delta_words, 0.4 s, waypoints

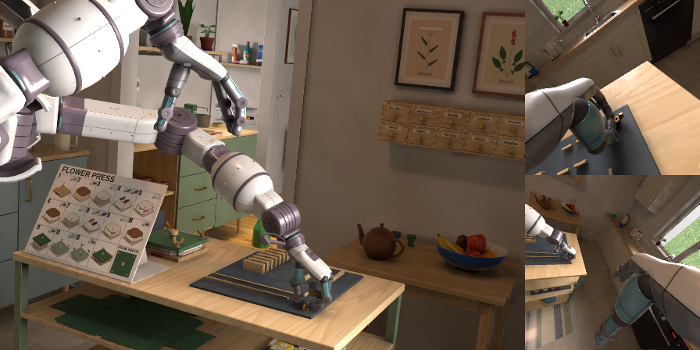R -111 155 1305, 1 100 -1, 94 -1 33, 119, tips 21 -14 152, 30 130 154, 6 130 155. L 184 677 1739, 0 100 0, -90 0 43, 0, tips 24 -48 133, 28 -66 135, 9 -55 85. Base. Camera 687, 2 18 98, 100 -8 0

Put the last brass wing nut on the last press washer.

R right 0t500500500i500500500m500500500 L left 6 up 15 away 5 tipaway 0t501495497i501505497m500500495 B500500500
